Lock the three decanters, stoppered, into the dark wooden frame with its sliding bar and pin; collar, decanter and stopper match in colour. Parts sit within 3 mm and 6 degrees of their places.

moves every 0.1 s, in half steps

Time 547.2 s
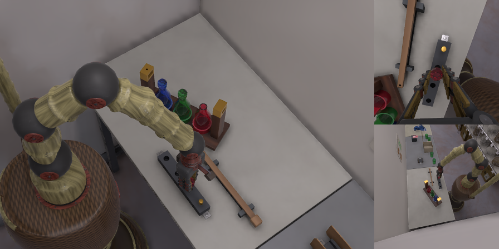C561 R509916428500600500438500421033e448763421

R496436563
R497428582500496500500
R498424595500494500500
R499426598502492501500
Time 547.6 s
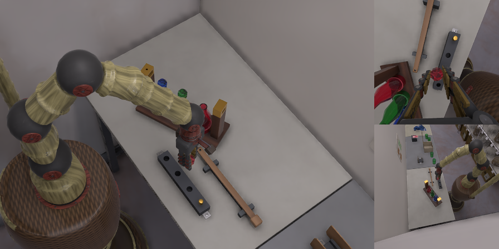C561 R508903444501600499441499419033e439758426

R505430599502492501500
R511434599502492501500
R519442601501492502500
R528450606503494503500
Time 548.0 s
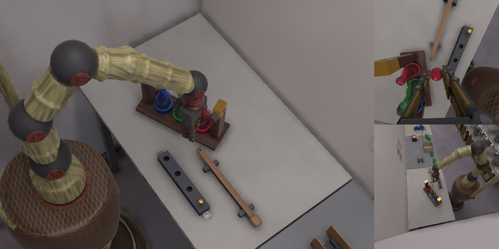C561 R511890465500600499445499416033e436755431

R536458608502494501500
R537464604502492501500
R534470593
R527478579502496501500
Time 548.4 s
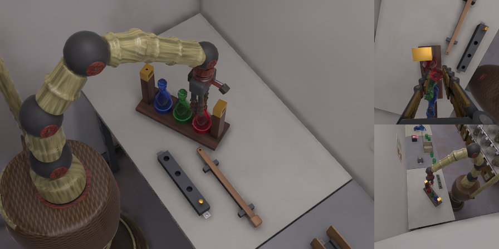C561 R518884485499600499448498414033e441758440

R521494552502498499500
R511506528
R502512507
R500504500
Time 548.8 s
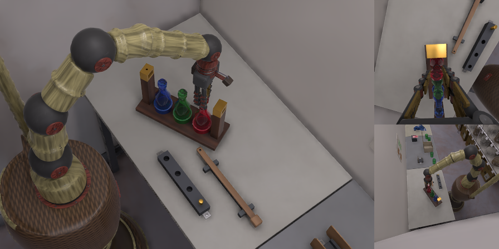C561 R520886491500600499449499414033e445760444

hold
R499498498
hold
hold
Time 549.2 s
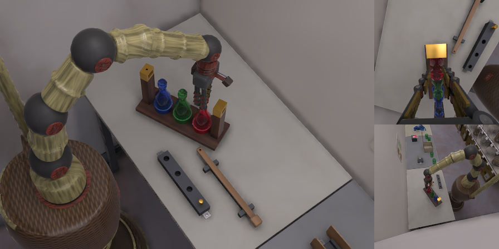C561 R520886491500600500449500414033e445760444

hold
hold
hold
R500496494
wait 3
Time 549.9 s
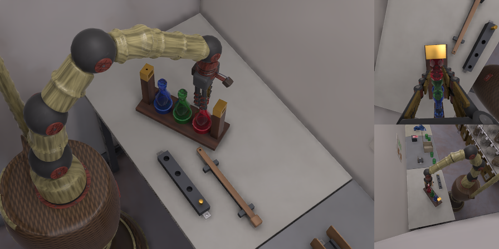C561 R520886491500600500449500414033e445760444

R497502497
R497508495
R497514495
R499516496
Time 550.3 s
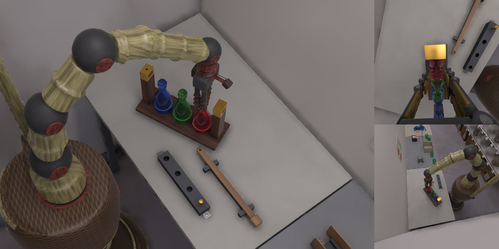C561 R520888490500600500449500414033e446761444

R499518498
R499520498
R499516498
R499512498
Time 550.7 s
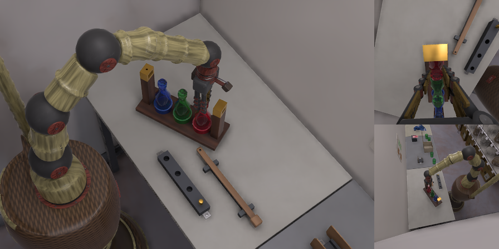C561 R520893491500600500449499414033e448762445

hold
hold
hold
R497500497500498500512
hold
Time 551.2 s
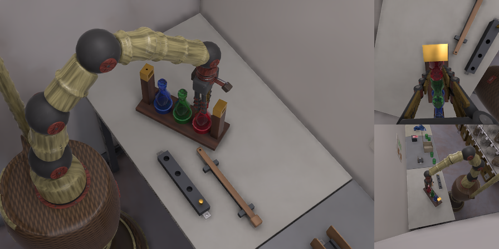C561 R520893491500600500449500414033e448762445

R497500495500500500500
hold
hold
hold
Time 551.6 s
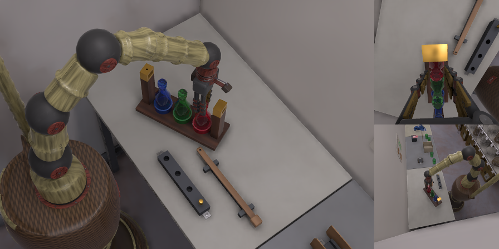C561 R520893490500600500449500414045e448762445

R499492498
R499470498
R498446499
R501420498
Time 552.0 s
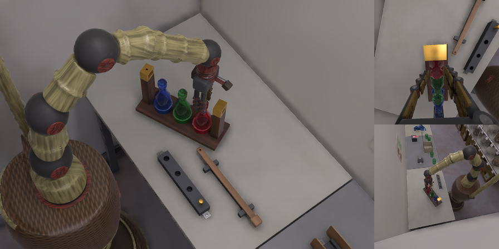C561 R520889490500600500449500414045e446761444

R501410498
R501410498
R499426498
R499448498
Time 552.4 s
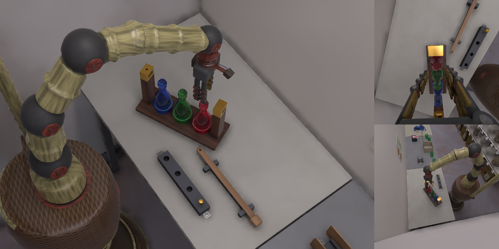C561 R520872490500600500449500414045e440756441

R499466498
hold
R497492497
hold
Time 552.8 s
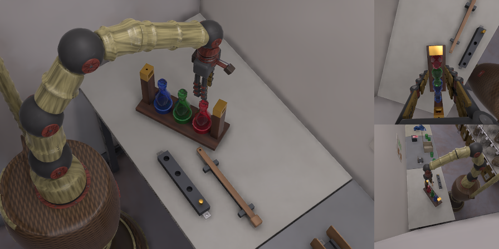C561 R520868490500600500450500414045e439755440

hold
hold
B502496500
B509486500
B516474500
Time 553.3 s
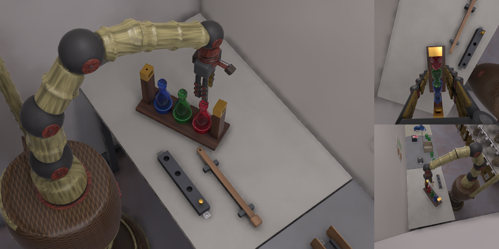C561 R522868489501600499450500414045e441755438

B520468500
B517471500
B510483500
hold
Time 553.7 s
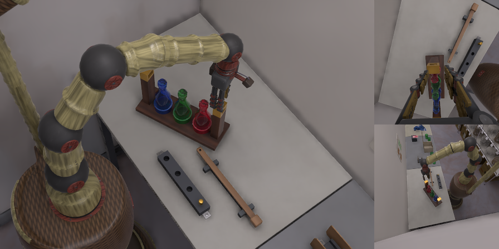C561 R533869479499600500449500414045e450755430

R483492510
hold
hold
hold
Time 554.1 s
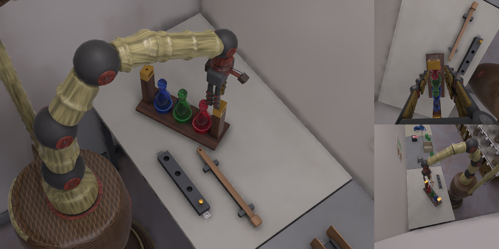C561 R531868482500600500450500414045e450755431

hold
hold
hold
hold
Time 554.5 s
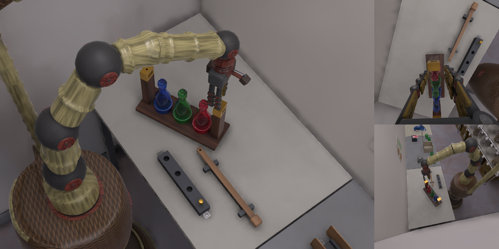C561 R531868481500600500450500414045e450755430

hold
R507500483500500500508
R514502467
R524514438
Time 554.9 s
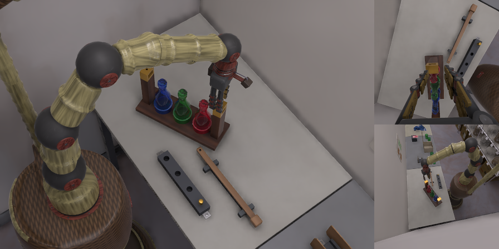C561 R533869477500600500450500414045e451755430

R532526418
R538538403500504500500
R541542401500510500500
R539546401500518500500
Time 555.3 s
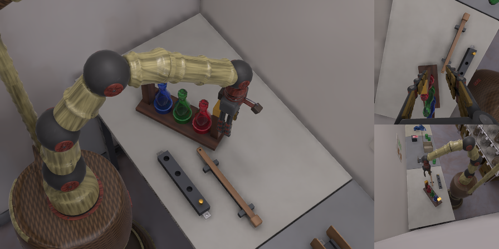C561 R541877459499600500446500416053e455757425

R539546401501522498500
R539544401499524498500
R539544401499524498500
R536548402498524499500
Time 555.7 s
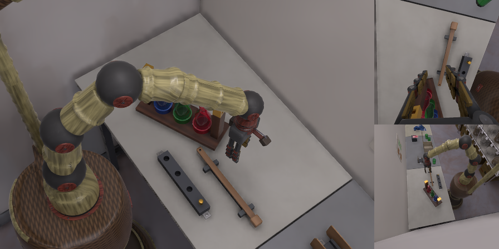C561 R549887439500600501433500426053e462760420

R536552402498524499500
R534556404499522498500
R531558407499522498500
R530560409499522498500
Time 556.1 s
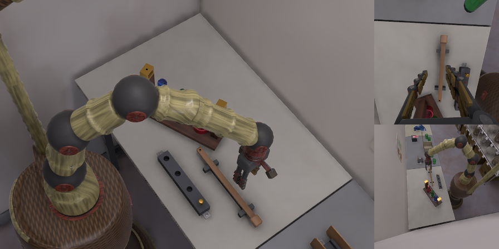C561 R556899421500600501422500437053e471765414

R532562411499518498500
R534564412498512499500
R535566414
R531562421
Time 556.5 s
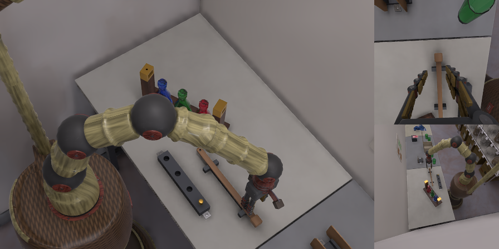C561 R563912403499600501418500443053e482774406

R525558434
R517546457
R507534477
R502518492
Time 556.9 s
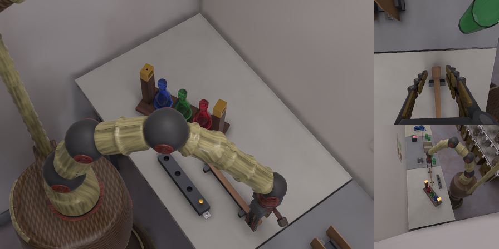C561 R567922395499600500418500443053e489781401

R500506500
R499500502501500498500
R498498501
hold
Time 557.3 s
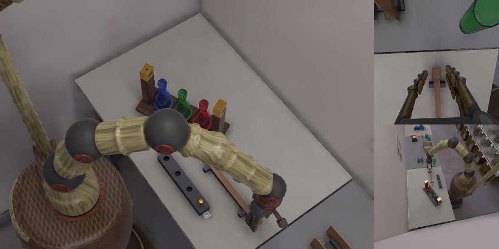C561 R567922395500600501418501443053e490782401

hold
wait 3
R496496505
hold
hold
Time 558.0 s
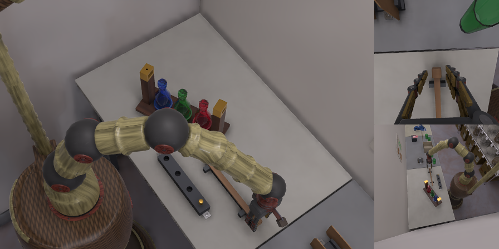C561 R567922395500600501418501443053e490781401

hold
R497504503
R497514503
R497528503
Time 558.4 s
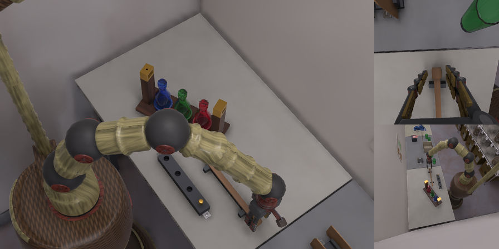C561 R567925395500600501418501443053e490782402

R498534501500500500469
R495530503
R498518501
R498506501
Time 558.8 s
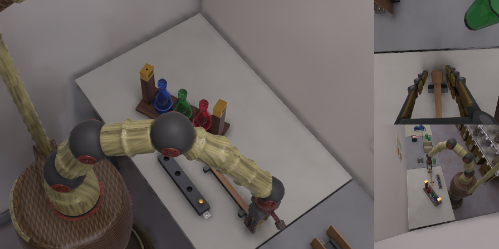C561 R567930396500600501418500443050e493786401

hold
hold
hold
hold
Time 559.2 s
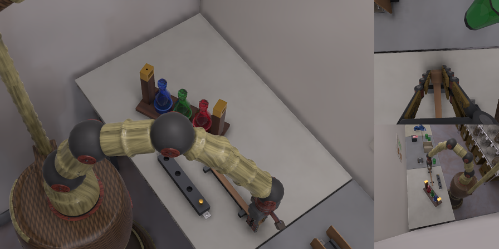C561 R566931396500600501418500443030e493786401

hold
hold
R498488501
R499478502
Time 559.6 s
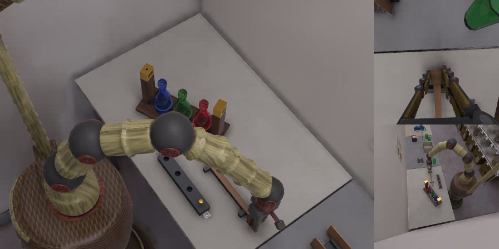C561 R567930396500600500418501443030e493786401

R512460508498498499500
R527448516500494500500
R548434528500484500500
R565428535502476501500
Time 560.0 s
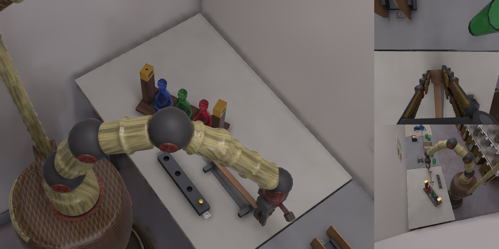C561 R573919399500600500422500437030e492783403

R578428541500470500500
R581434542502468501500
R585440545500466500500
R584442547502468499500
